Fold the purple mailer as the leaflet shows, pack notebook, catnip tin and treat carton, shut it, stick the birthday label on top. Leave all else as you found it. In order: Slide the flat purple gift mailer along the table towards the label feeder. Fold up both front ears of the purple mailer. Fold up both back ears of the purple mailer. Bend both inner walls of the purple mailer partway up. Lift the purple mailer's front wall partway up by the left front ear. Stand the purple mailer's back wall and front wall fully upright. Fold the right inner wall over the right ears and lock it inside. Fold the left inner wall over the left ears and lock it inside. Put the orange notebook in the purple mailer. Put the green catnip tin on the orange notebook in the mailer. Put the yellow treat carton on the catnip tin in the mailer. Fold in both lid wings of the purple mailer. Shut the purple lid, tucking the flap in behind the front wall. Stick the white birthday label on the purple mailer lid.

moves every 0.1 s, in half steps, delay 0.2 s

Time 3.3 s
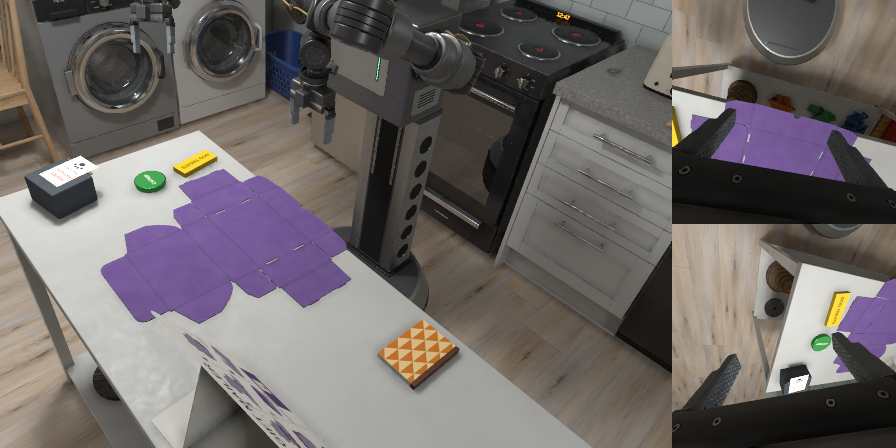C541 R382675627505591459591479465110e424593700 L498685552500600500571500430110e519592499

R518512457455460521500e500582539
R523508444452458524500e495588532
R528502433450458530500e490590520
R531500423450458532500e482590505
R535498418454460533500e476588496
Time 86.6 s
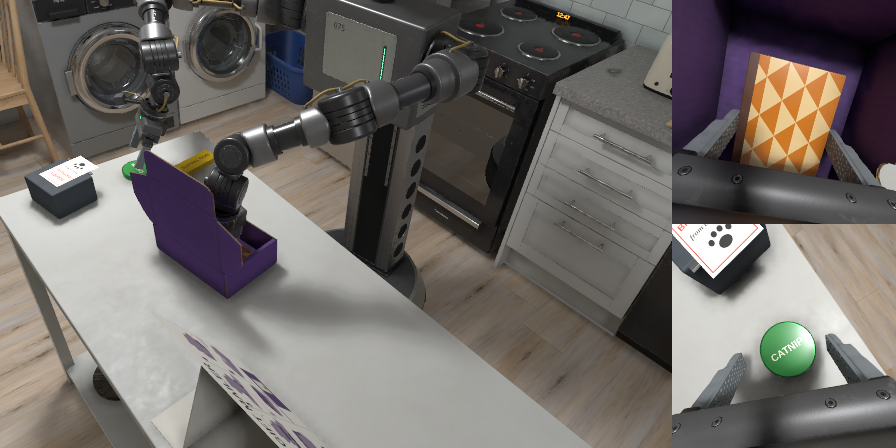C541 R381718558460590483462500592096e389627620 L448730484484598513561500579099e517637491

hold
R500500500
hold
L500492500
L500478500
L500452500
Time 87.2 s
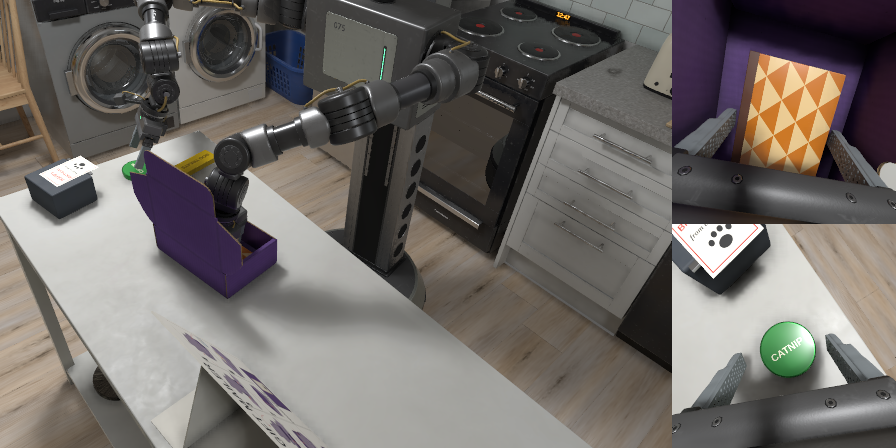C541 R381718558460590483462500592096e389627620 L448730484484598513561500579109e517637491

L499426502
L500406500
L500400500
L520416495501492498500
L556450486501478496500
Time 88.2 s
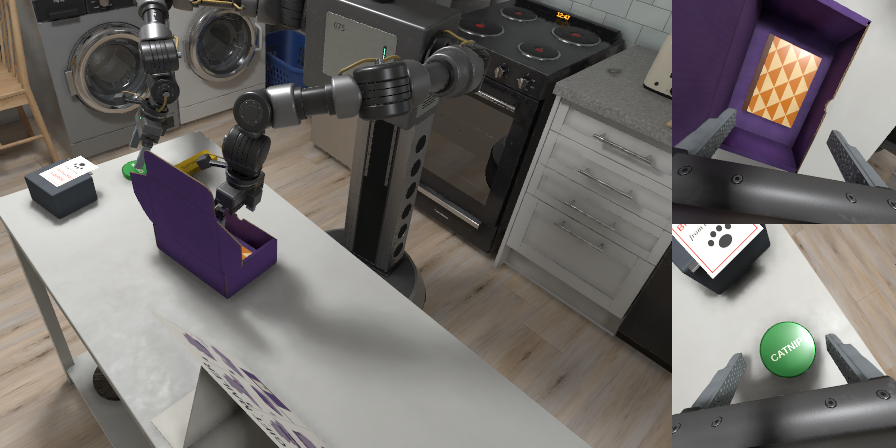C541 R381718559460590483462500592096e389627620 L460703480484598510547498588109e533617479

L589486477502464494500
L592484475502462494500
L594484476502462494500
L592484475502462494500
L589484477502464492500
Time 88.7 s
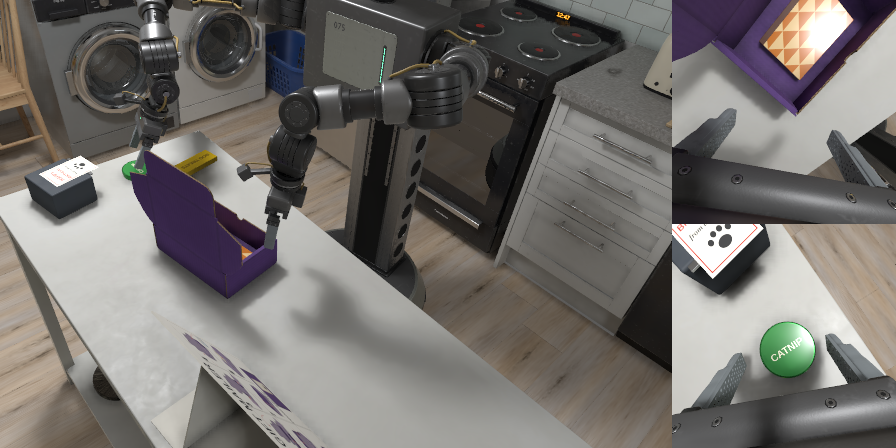C541 R381718558460590483462500592096e389627620 L486699473486599506512496599109e555613469

L591484477502462492500
L591484477500462494500e576486494
L571488482499472496500
L538494492501486496500
L509498498
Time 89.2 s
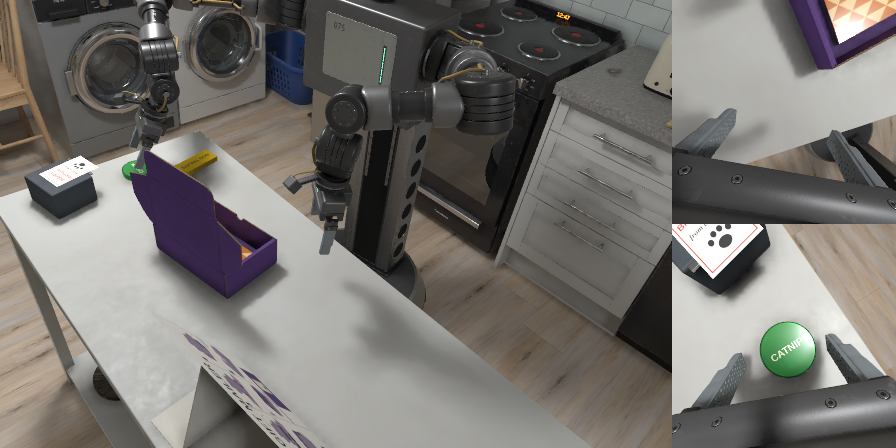C541 R381718558460590483462500592096e389627620 L509695467490599502477496597109e576611465

hold
hold
R498520501 L500500500
R496538501500502500500
R494546500
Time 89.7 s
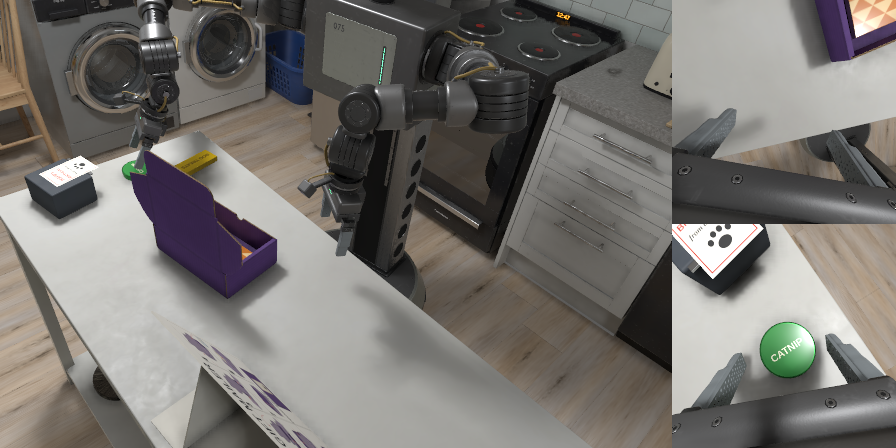C541 R381718559460590483462500593096e389627620 L514694466491600502471496596109e579610465

R494538498
R498532499
R502528501
R502518501
hold
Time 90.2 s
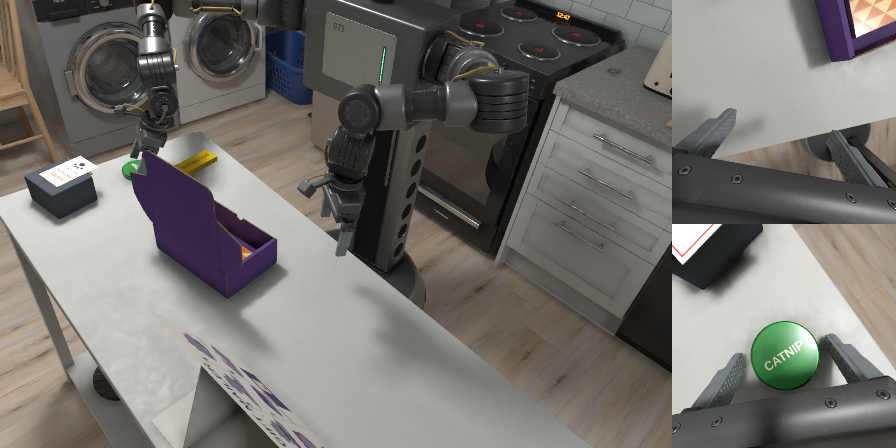C541 R380728558460590484463500593096e389633618 L514694466491600502471496596109e579610465

hold
R500500500500500500495
hold
R500500500500500500495
R500500500500500500495
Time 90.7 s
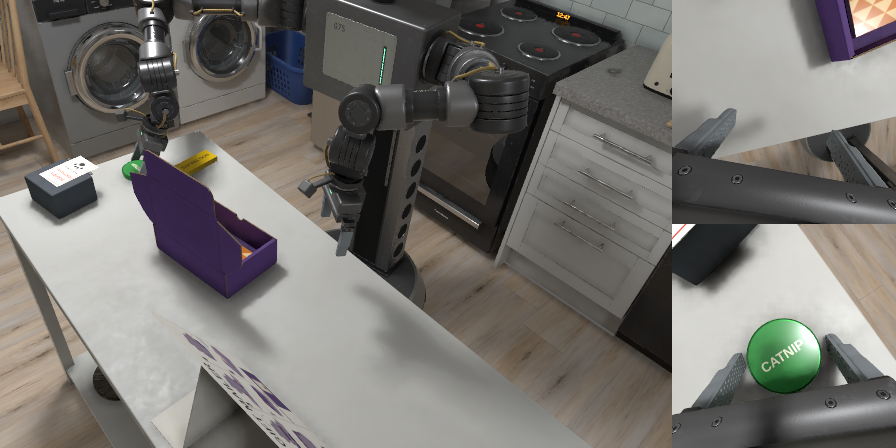C541 R380730559460590484463500593094e389635618 L514694466491600502471496596109e579610465

R500500500500500500495
R500500500500500500495
R500500500500500500495
R500500500500500500495
hold
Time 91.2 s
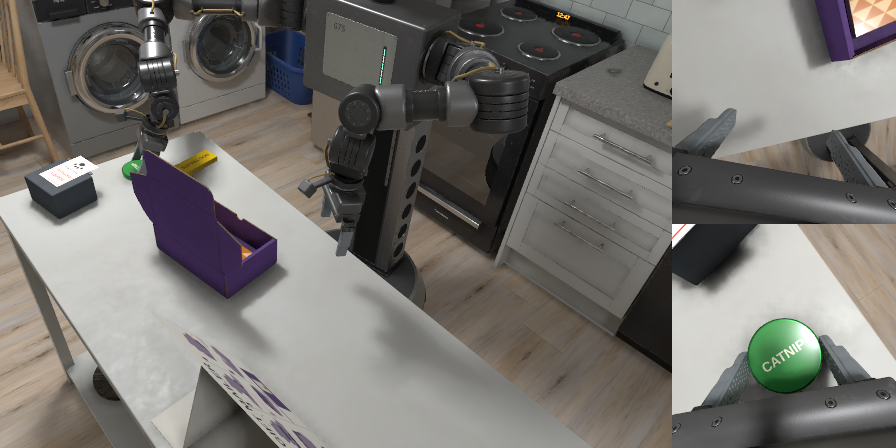C541 R380730559460590484463500593081e389635618 L514694466491600502471496596109e579610465

R500500500500500500495
R500500500500500500504
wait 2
R500480500e501480498
R500456500
R502426501
R504408499
R511400489500496500500
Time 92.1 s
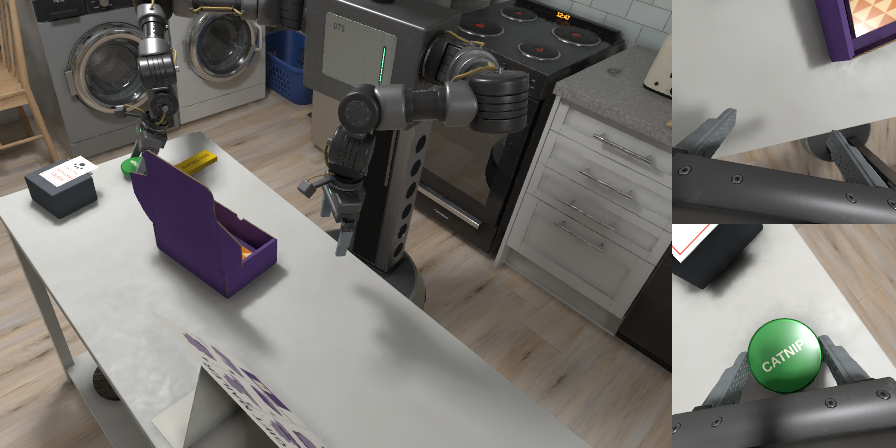C541 R380726558460590484463500593080e389631618 L514694466491600502471496596109e579610465

R522408473500494500500
R543436447500490500500
R561468427502486501500e523468423
R571490416502482501500e532466405
R571498414500480500500e538468407
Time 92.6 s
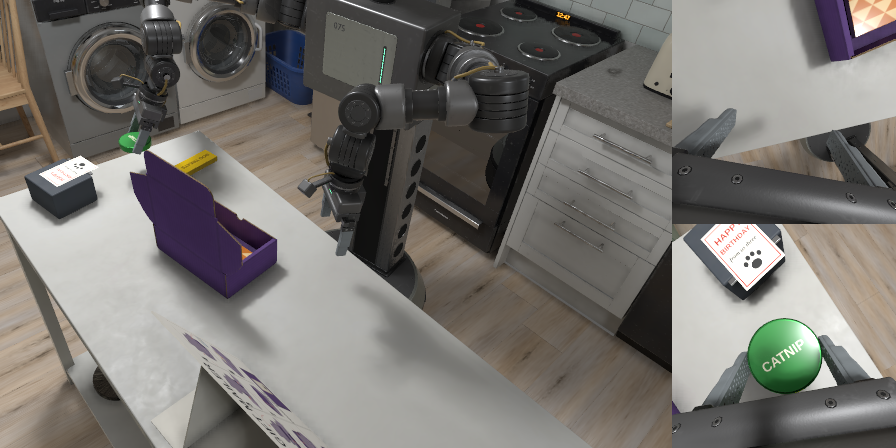C541 R383705555460590482460501592080e391619617 L514694466491600502471496596109e579610465

R573500414498480499500e538482413
R572500416498482499500e539494417
R572498416500482500500
R572500418500482500500
R572500416500480500500
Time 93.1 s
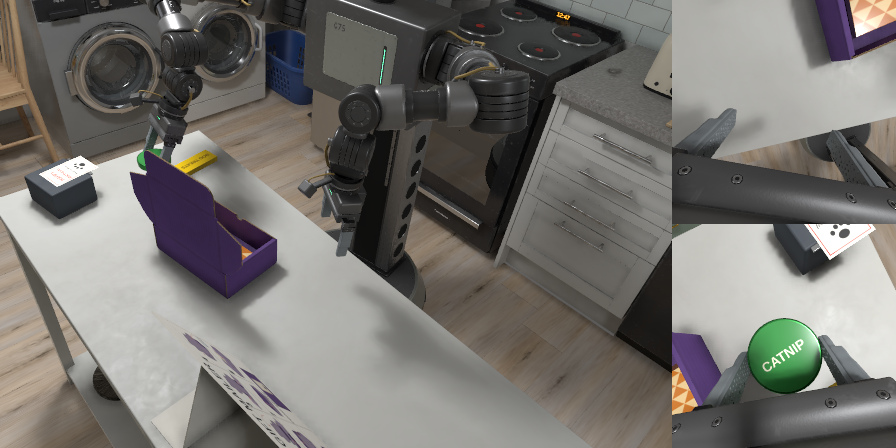C541 R401703533463590476446500584080e400613593 L514694466491600502471496596109e579610465

R572500416500480500500
R572498416498482499500
R572500416498482499500e557502435
R572498416500482500500
R570500419500482500500
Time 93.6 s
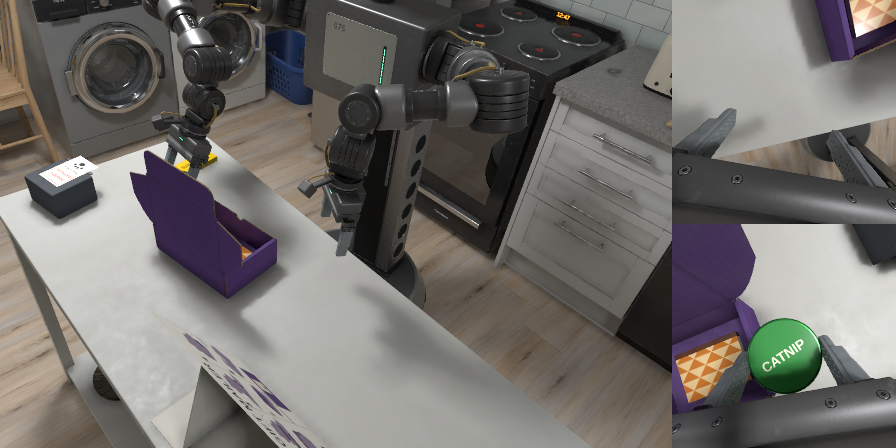C541 R422703510468590470432500573080e412614574 L514694466491600502471496596109e579610465

R560516431498484499500
R543530449498488499500e533538463
R524526473
hold
R500500500
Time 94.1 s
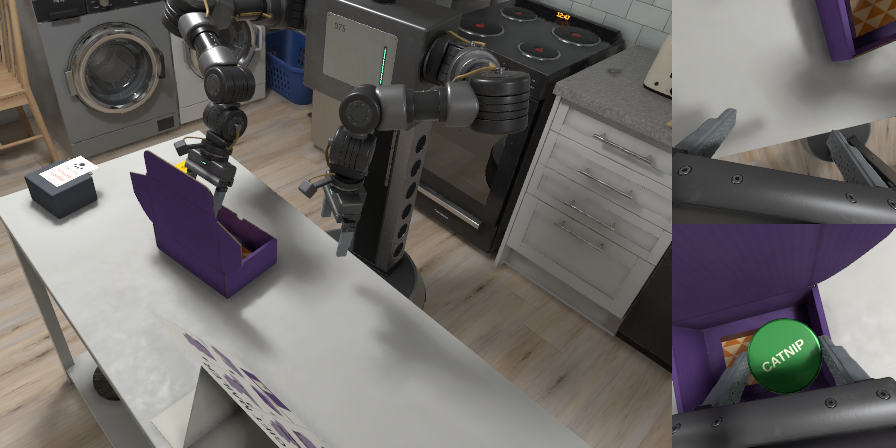C541 R438706491473590466422500562080e426618560 L514694466491600502471495596109e579610465

hold
hold
hold
R499530502
R499560502
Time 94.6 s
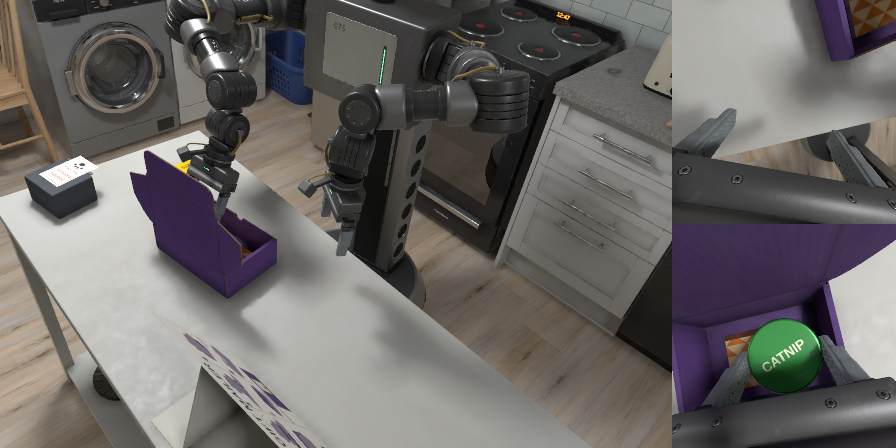C541 R439708490473590466421500562080e426620559 L514694466491600502471496596109e579610465

R499578502
R500572500
R500556500
R501536502
R499516502
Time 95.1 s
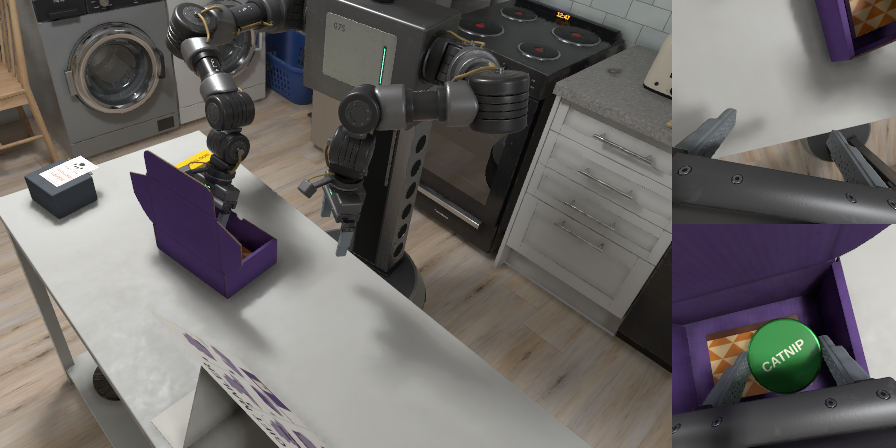C541 R439721490473590466422500562080e427630558 L514694466491600502471495596109e579610465

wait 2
R500500500
hold
R500500500500498500511
hold
R500500500500500500500
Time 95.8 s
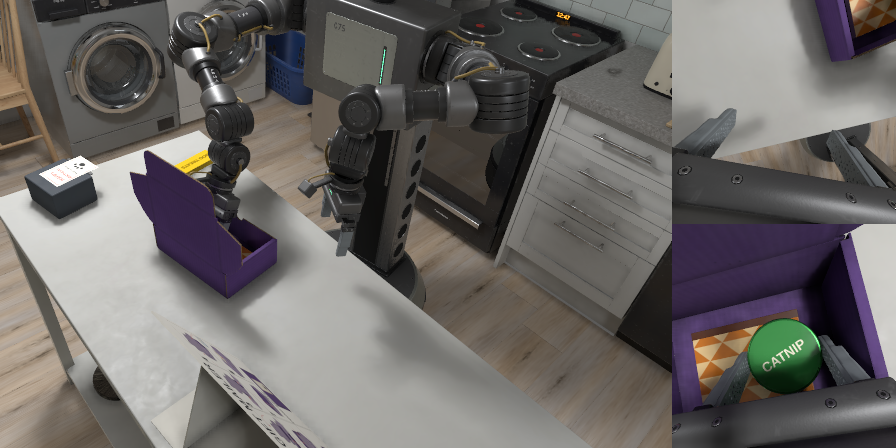C541 R439726490473590466421500562080e427634557 L514694466491600502471495596109e579610465

hold
hold
hold
hold
hold
hold
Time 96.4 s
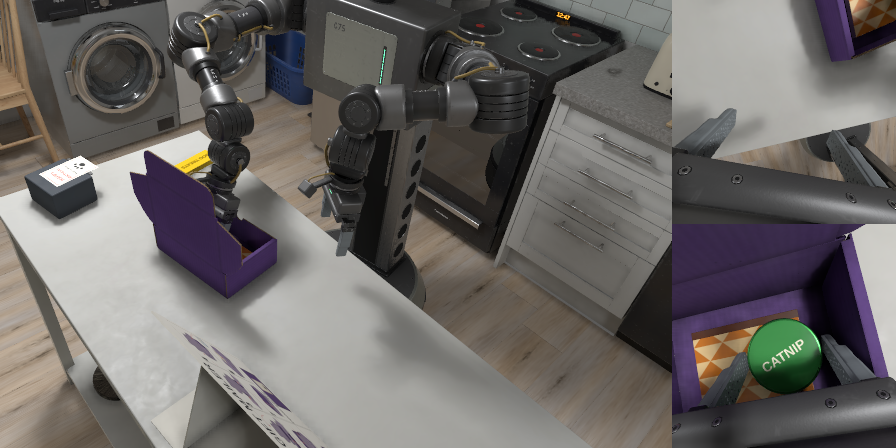C541 R439726490473590466421500562091e427634557 L514694466491600502471495596109e579610465

hold
R500494500
R500482500
R500460500
R499438502
R500422500
R500414500e502434509
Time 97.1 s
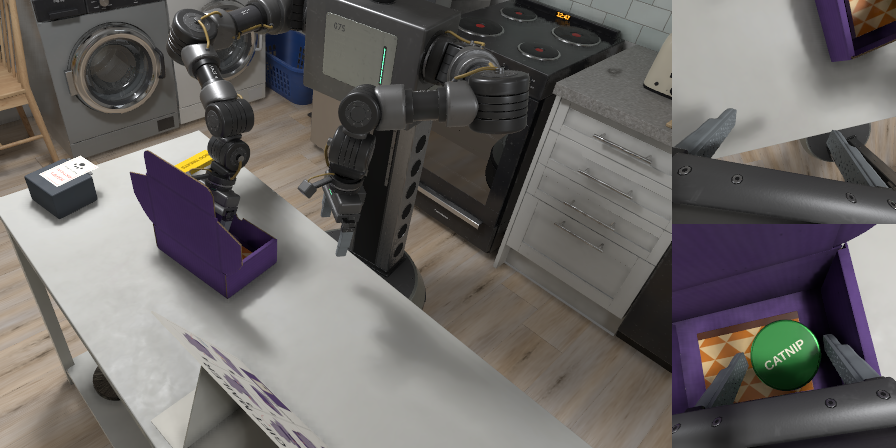C541 R439723490473590466421500562091e426631558 L514694466491600502471495596109e579610465

R495430526505500497500
R483462572513500489500
R471492608521500485500
R465502621523498483500
R467502622524498482500
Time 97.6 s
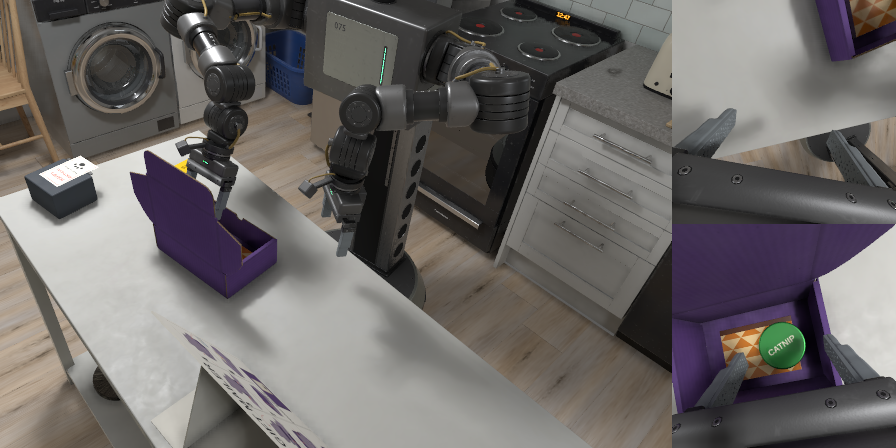C541 R438705496476592469421500561091e422617563 L514694466491600502471495596109e579610465

R469500620524500482500
R471498621523500483500
R471500623523498483500e454480579
R469500622524498482500e462470579
R467498622524500482500e463478583
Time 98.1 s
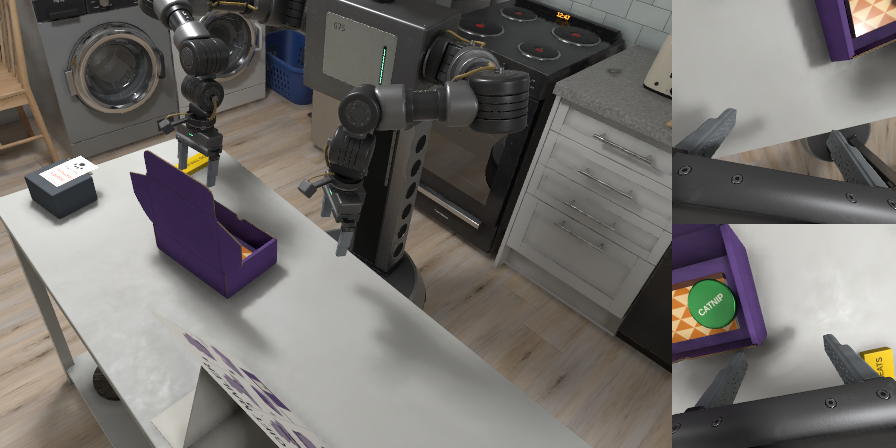C541 R430705523489598485421500561091e405615583 L514694466491600502471495596109e579610465

R469498622524500482500
R469498622523500483500
R472510612523498483500
R475530599520498487500
R483554570515500490500
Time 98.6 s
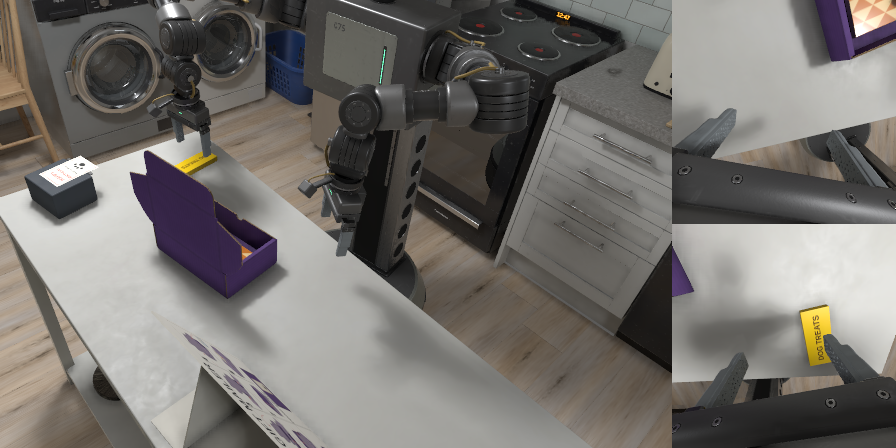C541 R422704557505600507420500560091e395612604 L514694466491600502471495596109e579610465

R491574535
R497566510e497538487
R500536500
hold
hold
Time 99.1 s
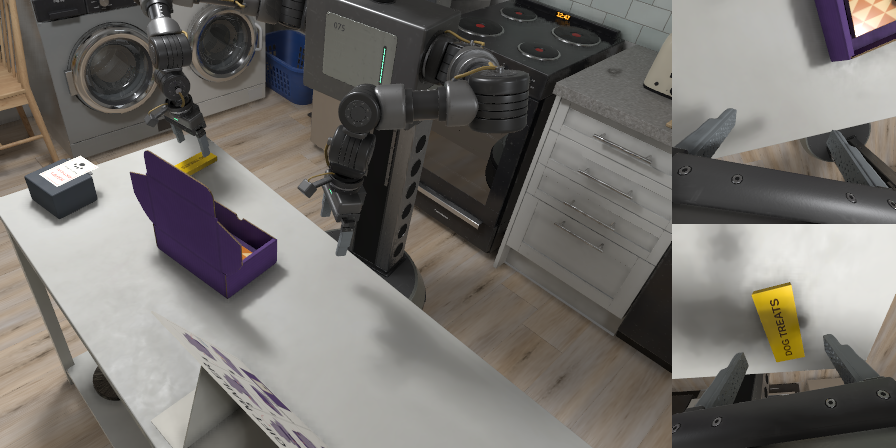C541 R418716572513598517420500560091e391621611 L514694466491600502471496596109e579610465

hold
hold
hold
R500520500500500500473
R498540499
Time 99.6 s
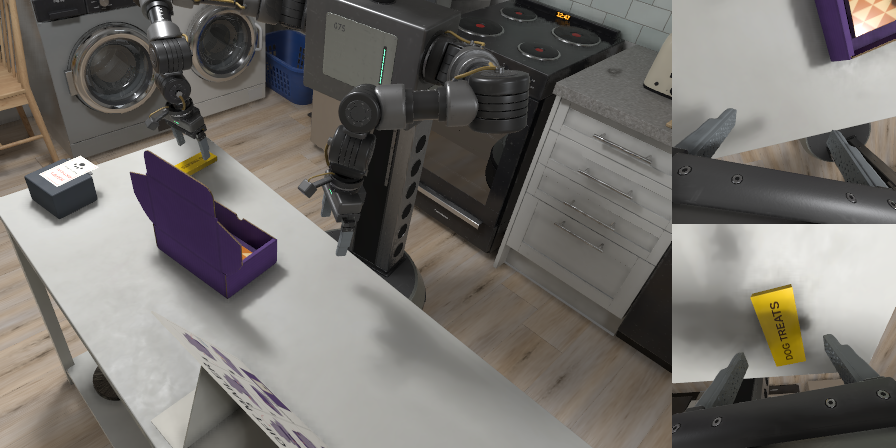C541 R418719572512598517420500560091e391621611 L514694466491600502471496596109e579610465

R498546501
R498538499
R500532500
R500528500
R500518500
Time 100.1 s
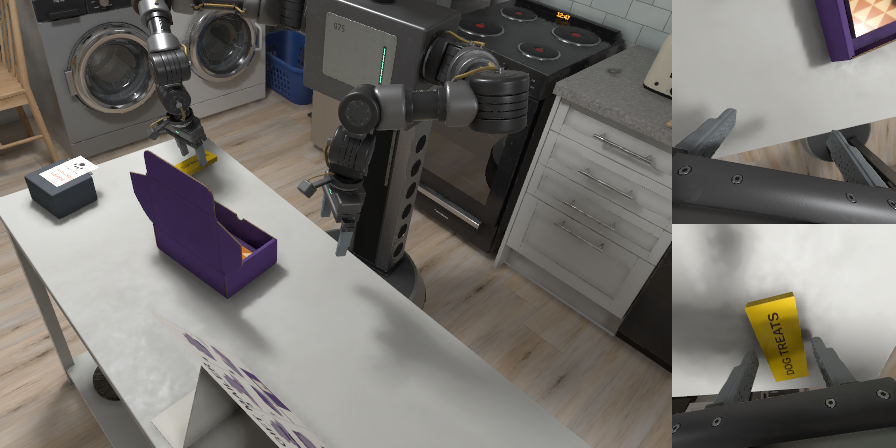C541 R417727572513598517420500560064e391627609 L514694466491600502471496596109e579610465

hold
hold
hold
R500498500500500500497
hold
R501500498500500500497
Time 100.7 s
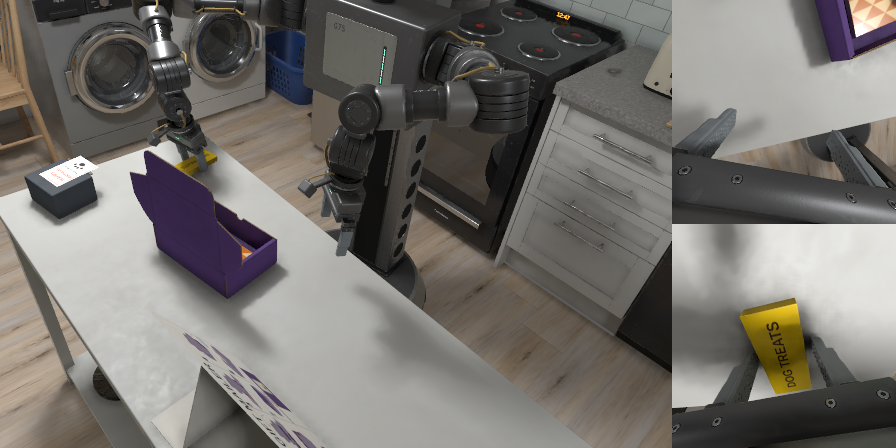C541 R417731572512598517420500560064e391629609 L514694466491600502471496596109e579610465

R500500500500500500497
R500500500
R500500500500500500497
hold
R500500500500500500497
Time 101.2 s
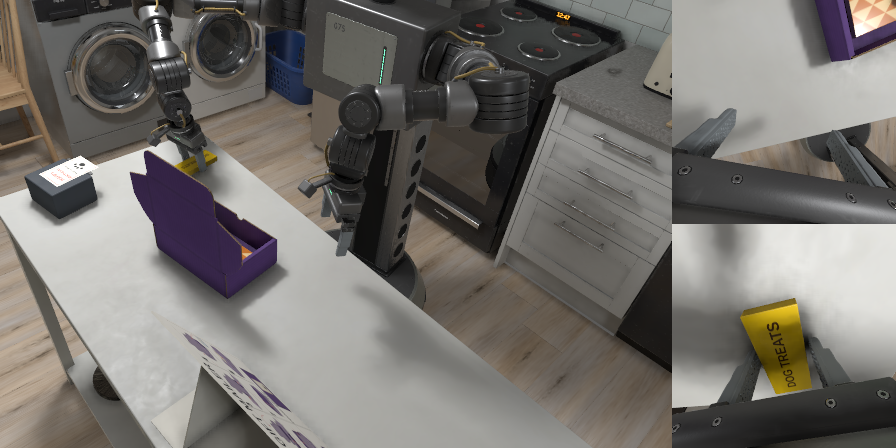C541 R417731572513598517420500560058e391629608 L514694466491600502471495596109e579610465

hold
R500500500500500500497
hold
R500500500500500500497
hold
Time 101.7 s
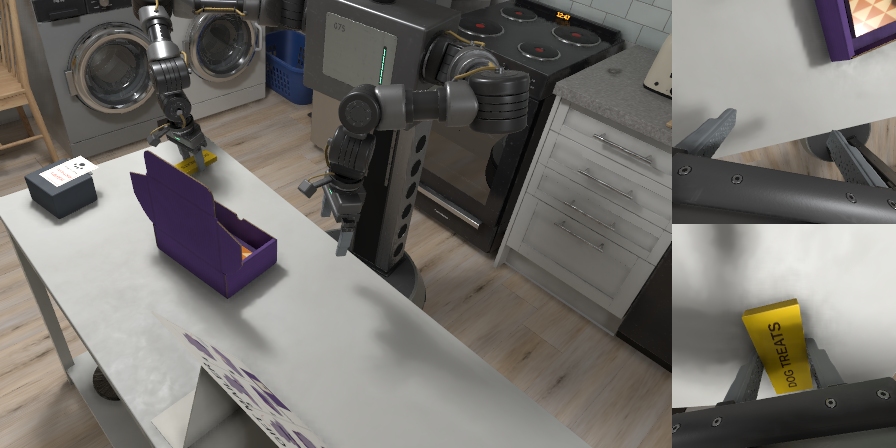C541 R417731572513598517420500560050e391629608 L514694466491600502471496596109e579610465

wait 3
R500478500
R500454500
R500422500
R502402499500502500500e506434516
R507398483500510500500e511432507
R512410464500520500500e515444490
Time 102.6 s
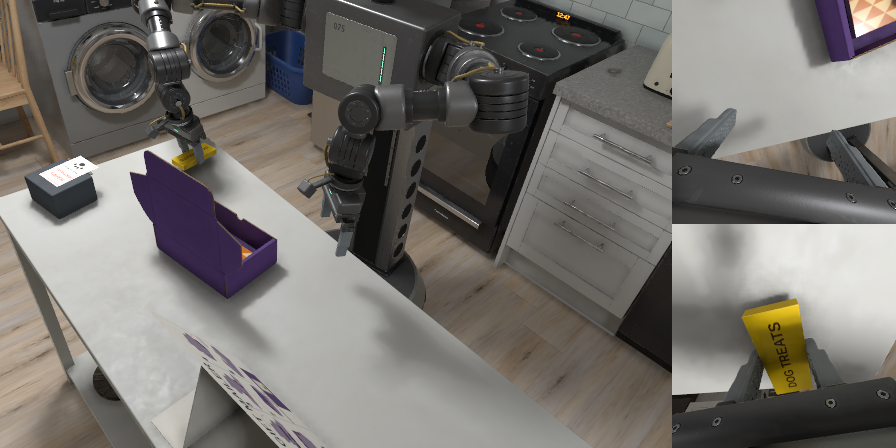C541 R417725572513598517420500560049e391624611 L514694466491600502471495596109e579610465

R519444445502530501500
R523472432501536498500
R521494429501540498500
R522498427500540500500
R522500427500540500500
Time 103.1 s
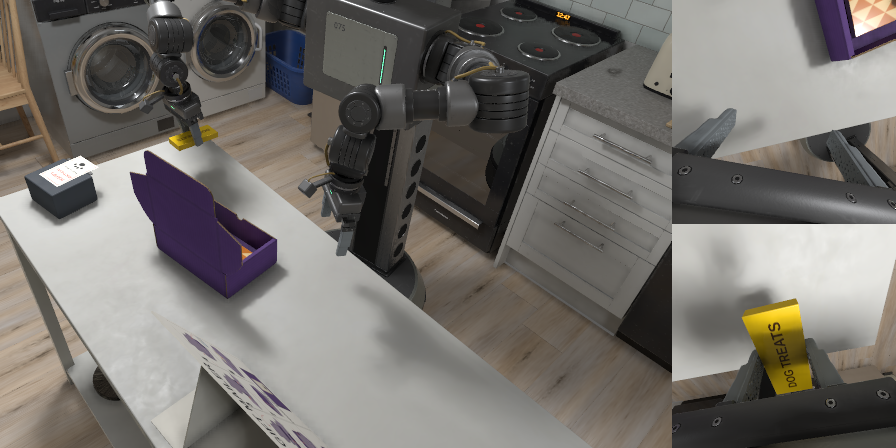C541 R421704562515598514433500574049e394613607 L514694466491600502471496596109e579610465

R523500430500538500500
R521500429500538500500
R522500427500540500500
R521500429498540499500
R521498429498540499500
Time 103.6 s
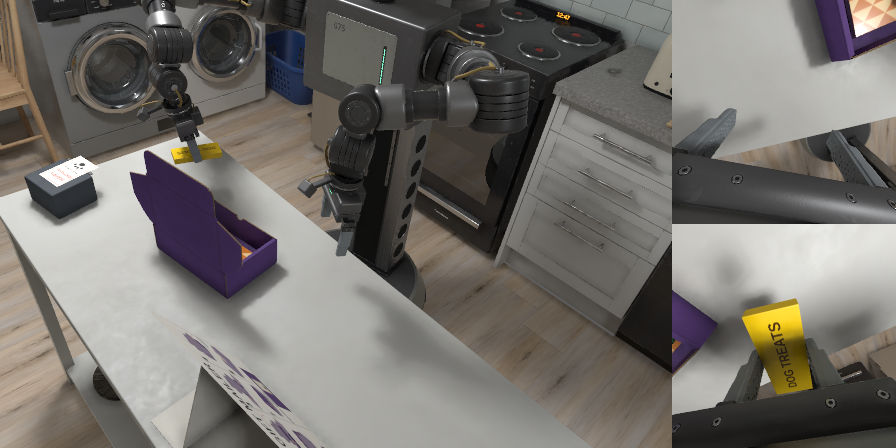C541 R426704543520598508463499593049e399616594 L514694466491600502471496596109e579610465

R521498429500538500500
R519498429499538502500e530504452
R521500429499538502500e529506456
R521500429498540499500e531510455
R522500427498540499500
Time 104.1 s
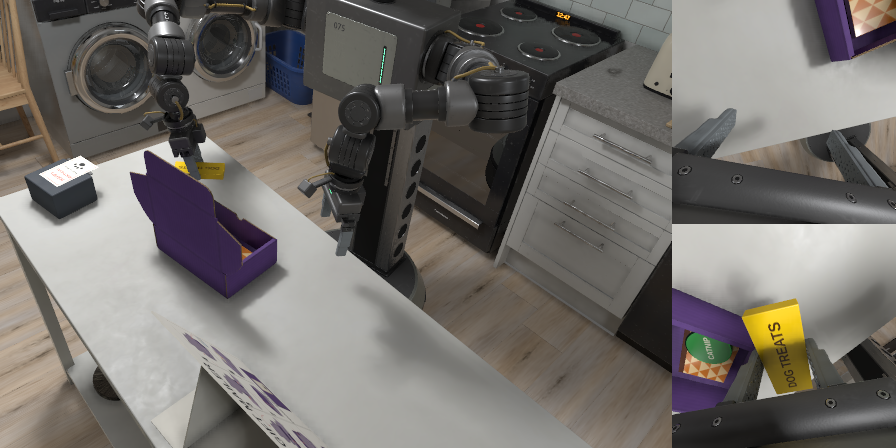C541 R432704525521598501498499600049e405619582 L514694466491600502471496596109e579610465

R519500429500540500500
R519500429500538500500
R519498429500538500500
R519498429498538501500
R519502431498538501500
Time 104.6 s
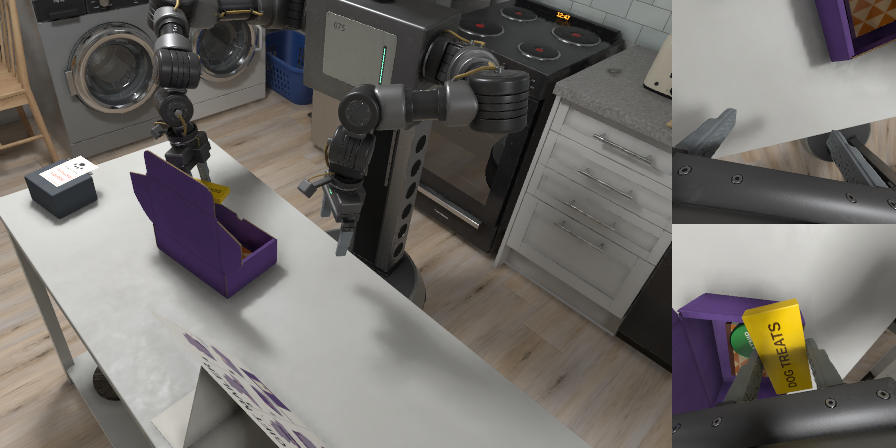C541 R437704506520598494533499595049e414622570 L514694466491600502471496596109e579610465

R516518440500534500500
R513530452500526500500
R507524473500514500500
R503510490
hold
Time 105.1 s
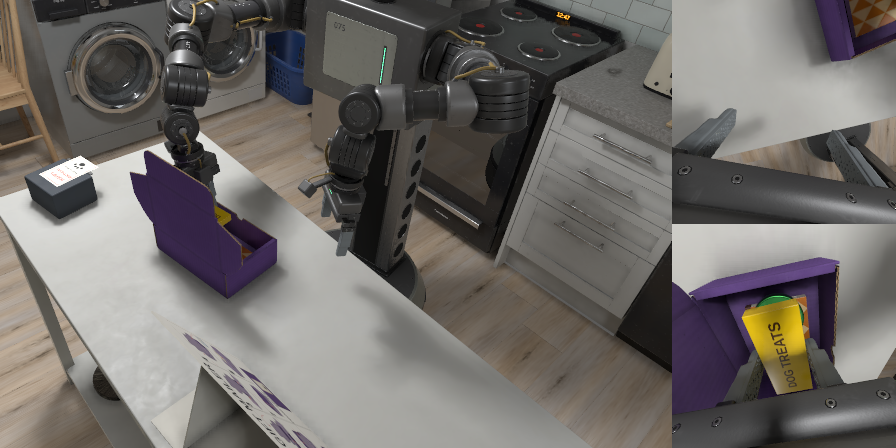C541 R441707490517598488560499580049e426627558 L514694466491600502471496596109e579610465

R499498504498500501500
R499498502
hold
hold
R500524500
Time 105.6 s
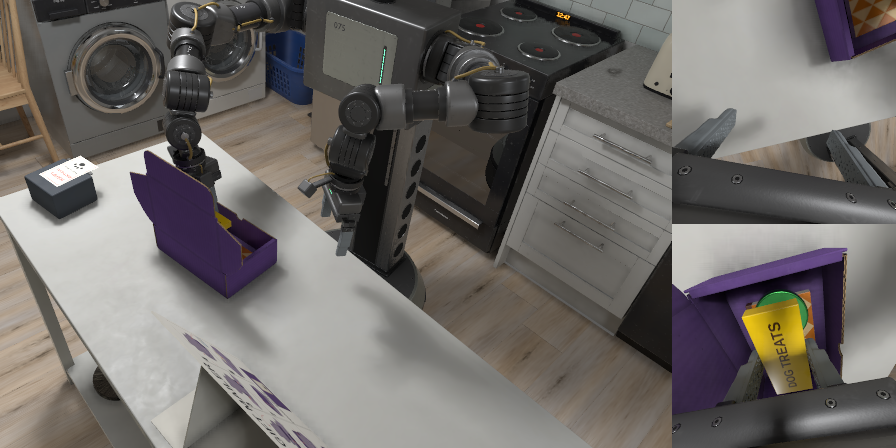C541 R442708489516598487561500579049e426628558 L514694466491600502471496596109e579610465

R498548499
R498560499
R497554497
R498542499
R499528502
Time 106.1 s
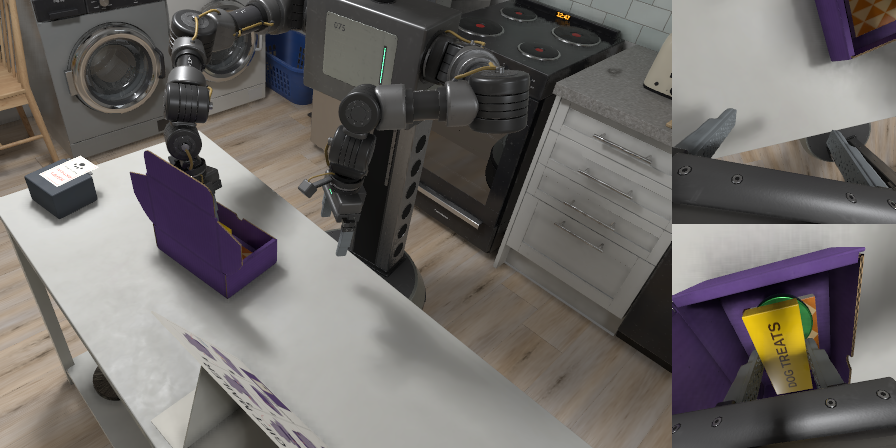C541 R441716488517598487561500579049e427633557 L514694466491600502471496596109e579610465

R499512502500500500500
hold
R500500500
hold
hold
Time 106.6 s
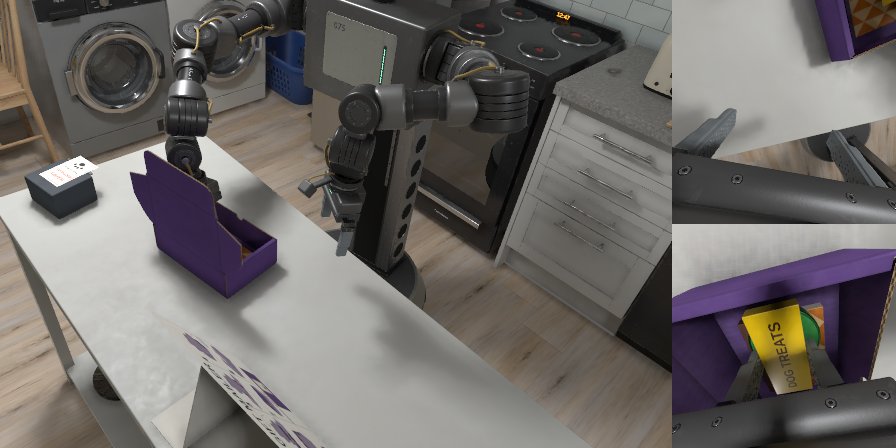C541 R441723488517598487561500579049e428637557 L514694466491600502471495596109e579610465

R500500500500500500510 L500500500500500500460
L500500500500500500460
L500500500500500500460
L500500500500500500460
L499500502500500500470
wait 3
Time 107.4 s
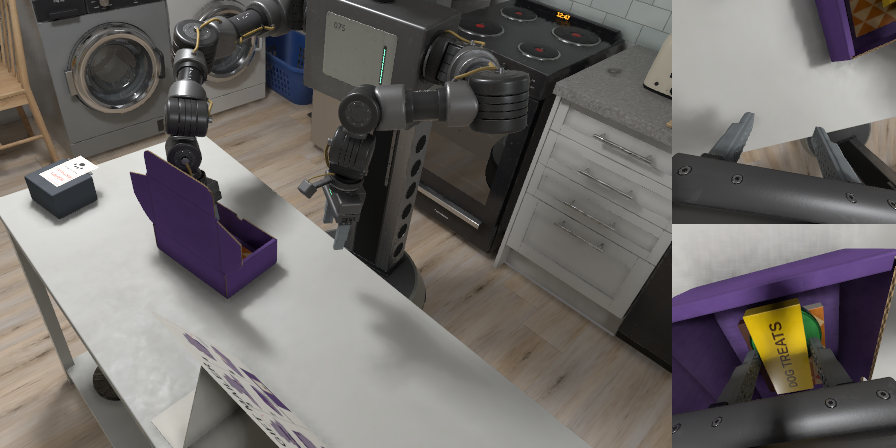C541 R441723488517598487561500579059e428637556 L514694466491600502471495596067e579610465

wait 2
R500494500
R500484500
R500468500
R500452500
R500438500
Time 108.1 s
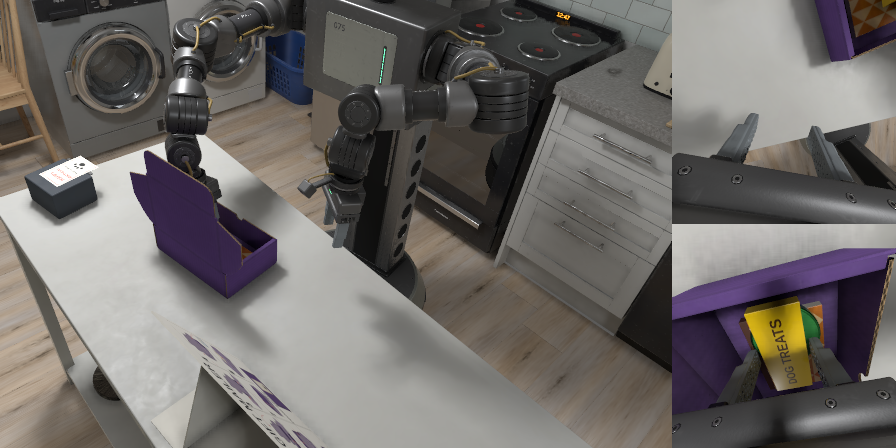C541 R441721488517598487561500579059e428637557 L514694466491600502471495596060e579610465

R501430502
R497436503499492502500e498450506
R490454506496478507500
R485470508495466511500
R482476512494462513500
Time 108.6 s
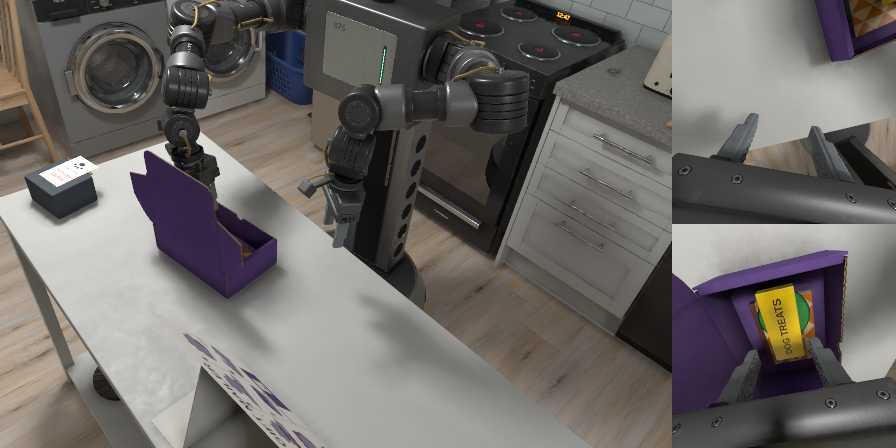C541 R441706488516598487560501580059e427626558 L514694466491600502471495596060e579610465

R482476512494462513500
R484476512492464512500
R485474510492464512500
R483474510494462513500 L500498500
R483474510494462513500
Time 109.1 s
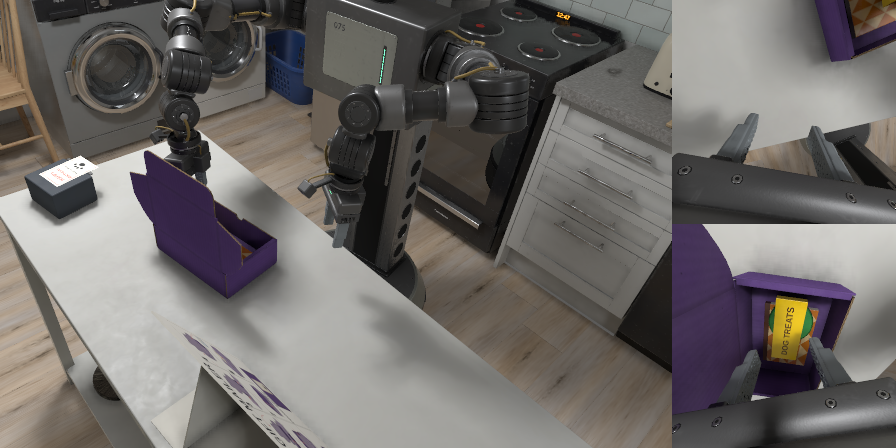C541 R437699491509598485528512595059e424618561 L514694466491600502471495596060e579610465

R483474510494464513500
R485474510492464512500
R485474510492464512500
R482476512494464513500
R483474510494462513500e492468521
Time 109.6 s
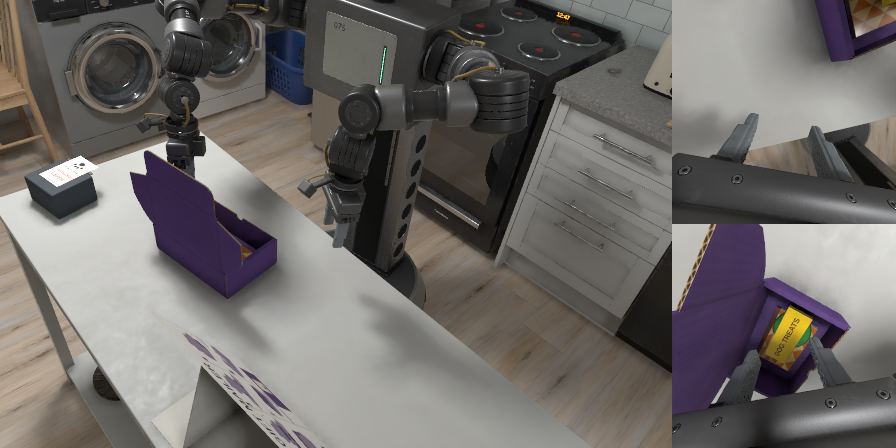C541 R432692494503598482493519598059e421611566 L514694466491600502471495596060e579610465

R485476508495462511500e492470523
R485474510495464511500e491470525
R485474510492464512500
R483474510492464512500
R485474508492464512500
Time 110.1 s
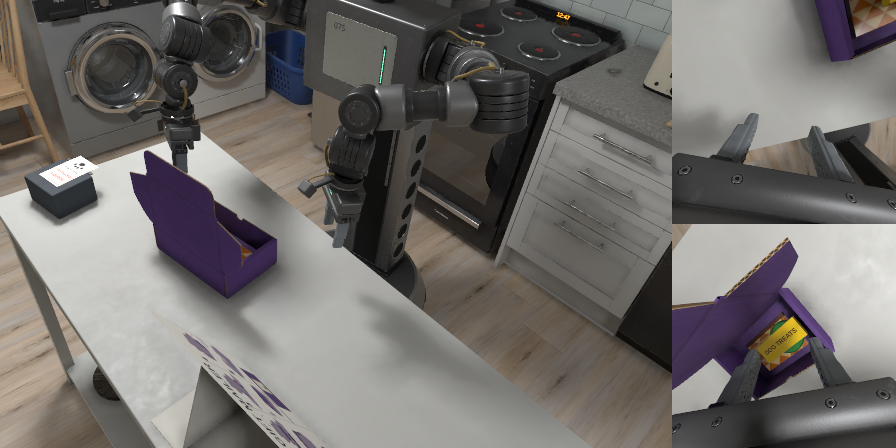C541 R428686496499597477460521589059e419604571 L514694466491600502471495596060e579610465

R485474508494464513500
R485474508494462513500
R485476510494462513500
R485474510492464512500
R485474510492464512500
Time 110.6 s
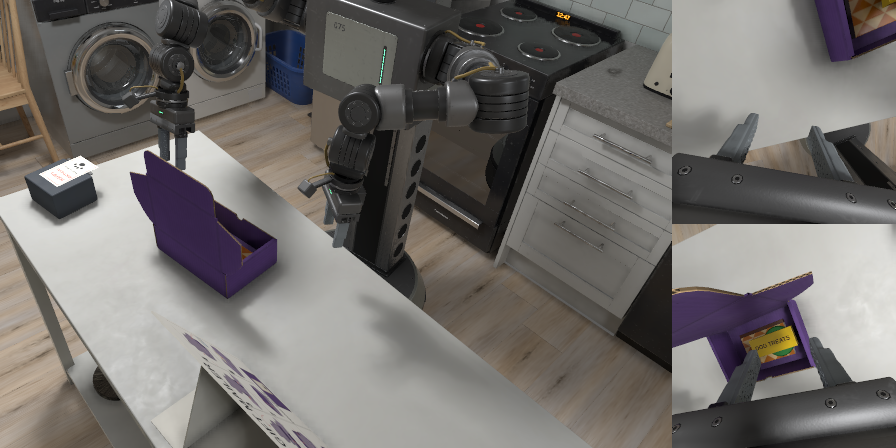C541 R424679499497596471430519569059e416598578 L514694466491600502471495596060e579610465

R485474510492464512500
R485474508494464513500
R485474508494462513500
R487474509494462513500e494478529
R487476511493464511500
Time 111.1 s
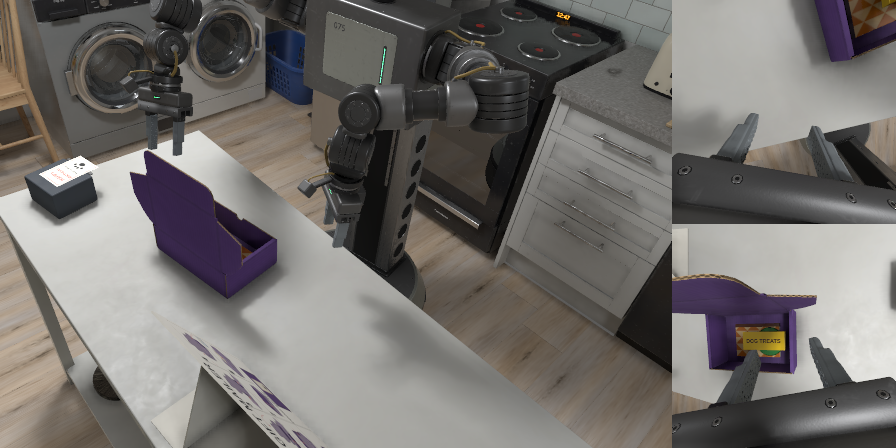C541 R420672501497593464410513542059e413593586 L514694466491600502471495596060e579610465

R487474511493464511500
R485474510494464513500 L485482496497508503500
R485474510494462513500 L458452487491520510500
R487474509492462512500 L437426481488530515500
R487474511492464512500 L429418481487534517500
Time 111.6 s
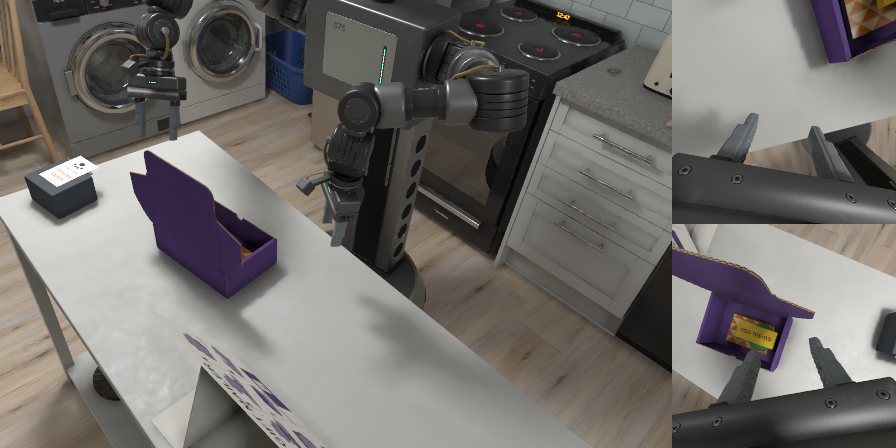C541 R416666503500591458400504509059e411589593 L512692465490599501475496597060e579609465

R487474511492464512500 L427416480485534517500
R485474510494462513500 L427418478485534517500
R487474509494462513500e489498524 L429418479487534517500
R487474509494464513500e489502524 L429418479487534517500
R484476506492464512500 L430424477487534517500
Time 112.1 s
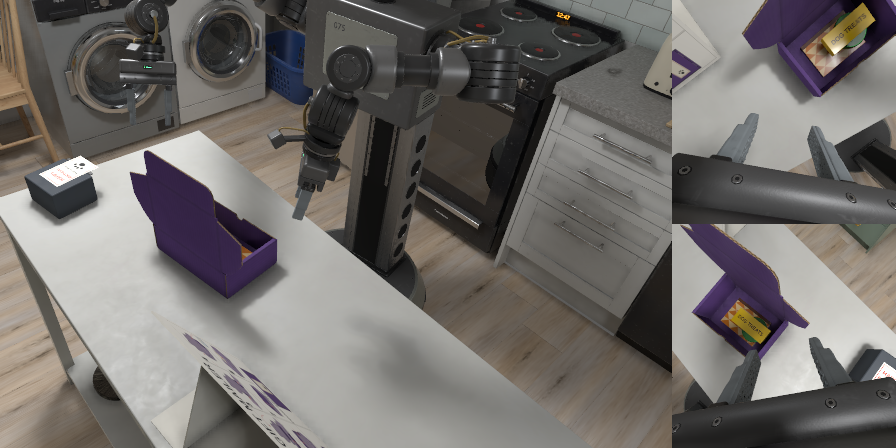C541 R413659506505588453403492475059e409586601 L494671460474597495505507600060e573600469

R478478498492464512500 L425430469488532515500
R468486481495470509500 L429450458491524512500
R456500455498484506500 L437480443494512507500
R461508452499494502500 L456502449
R481508472 L479506470
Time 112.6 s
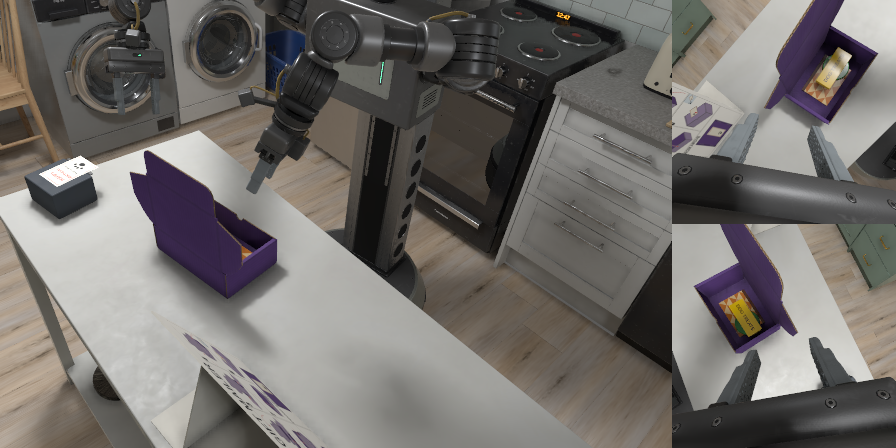C541 R407654505510587451416481449059e407586604 L475654452461592494529518594060e563593474

hold
hold
hold
R498500499
L499504498
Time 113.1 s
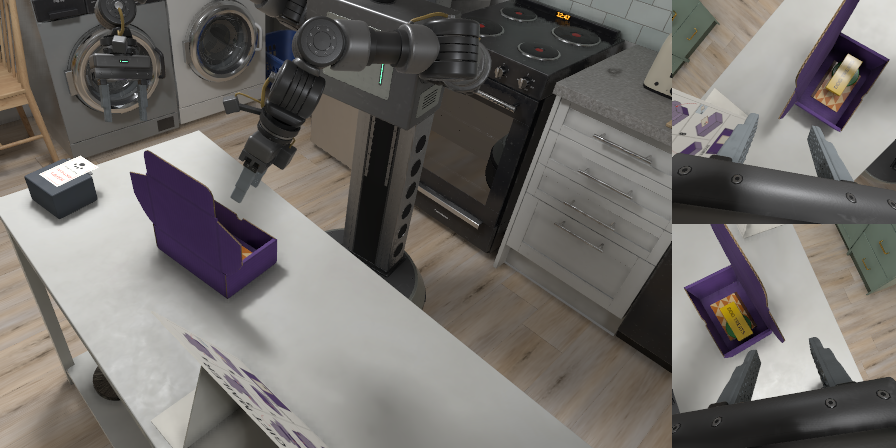C541 R403655500510587451417481448059e409589597 L471655446461592494529519594060e556594476

L499504498
R502498501 L500504500
hold
hold
hold
